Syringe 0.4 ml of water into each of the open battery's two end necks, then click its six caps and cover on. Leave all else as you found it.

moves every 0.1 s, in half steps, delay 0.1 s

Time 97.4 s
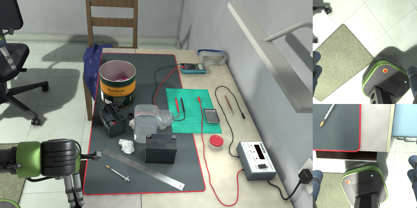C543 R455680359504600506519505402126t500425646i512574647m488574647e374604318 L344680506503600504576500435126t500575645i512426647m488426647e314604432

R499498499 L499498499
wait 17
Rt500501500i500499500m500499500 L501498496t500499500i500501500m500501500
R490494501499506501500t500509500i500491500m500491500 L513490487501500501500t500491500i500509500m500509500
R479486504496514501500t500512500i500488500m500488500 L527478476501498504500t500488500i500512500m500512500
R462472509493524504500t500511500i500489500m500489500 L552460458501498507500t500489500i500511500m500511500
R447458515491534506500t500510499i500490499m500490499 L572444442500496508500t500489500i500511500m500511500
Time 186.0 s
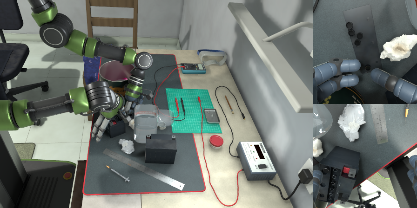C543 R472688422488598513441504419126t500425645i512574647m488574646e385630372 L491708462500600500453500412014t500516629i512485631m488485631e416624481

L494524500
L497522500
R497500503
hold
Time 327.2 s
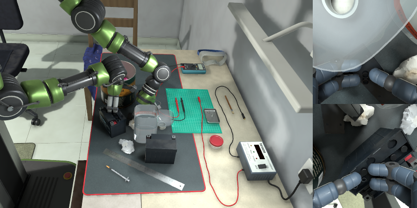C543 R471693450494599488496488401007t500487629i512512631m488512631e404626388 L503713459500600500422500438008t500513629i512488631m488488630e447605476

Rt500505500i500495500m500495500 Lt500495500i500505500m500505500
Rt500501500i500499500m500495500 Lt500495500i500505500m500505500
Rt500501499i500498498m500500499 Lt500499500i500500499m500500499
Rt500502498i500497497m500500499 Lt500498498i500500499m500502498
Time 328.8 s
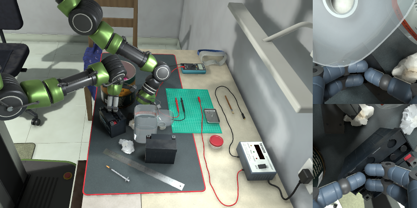C543 R471693450494599488496488401000t500492629i512508631m488507630e404626388 L503712459500600500422500438000t500508629i512495630m488491631e444608477

R492496491500500503500t500501500 L494454508494484506500
R490500490500500506500 L494442511491476511500
R490500490 L496428515487466515500
R490500490500500506500m500499500 L494420517487460518500
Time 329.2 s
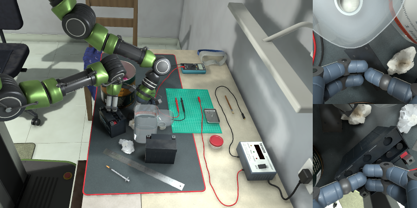C543 R470692449493599488497488401000t500494628i512506630m488507630e404626387 L503705460497600498426497433000t500508629i512495630m488491631e438613478

R490500490t500501500 L493418518486458520500
R492502491499502504500i500499500 L493420518487460518500
R493504493m500499500 L494430514487466515500
R494504497500500503500 L494446511490474513500t500498499m500505497
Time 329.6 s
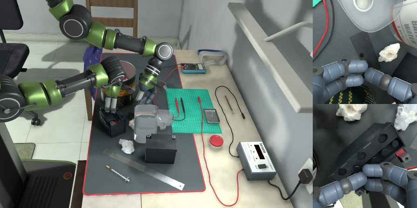C543 R469692447490599488497488401000t500494628i512506630m488506630e403627386 L502693462489599489443485419000t500508629i512495630m488491631e434615482

R497504500t500501500i500499500 L497466508
Rm500499500
L497494503499496501500
Rt500502499
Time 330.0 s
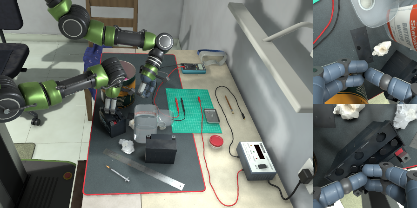C543 R469693446489599488497488401000t500494629i512505630m488506630e403627386 L502686463485598484454479414000t500508630i512495630m488492631e433616484

Ri500498499
Rm500499499
Rt500501500i500499500m500499500
hold
L499502501
L500504503
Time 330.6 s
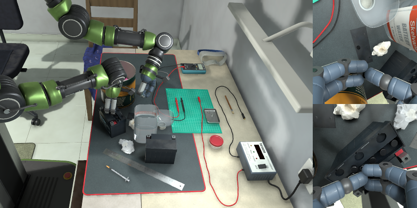C543 R469693446489599488497488401000t500495629i512505630m488505630e403627386 L502686463485598483455478413000t500508630i512495630m488492631e432616484

hold
hold
hold
R497494500
R497490503t500499500i500500499m500500499
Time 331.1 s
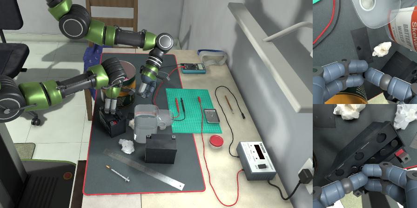C543 R469693446489599488497488401000t500495629i512505630m488505630e403627386 L502687463485598483455478413000t500508630i512495630m488492631e433616484

R499488504503500497500t500495500i500504500m500504500
R500490508506500497500t500491500i500508500m500508500
R503494511510500496500t500491501i500509501m500509501
R504496513511502495500
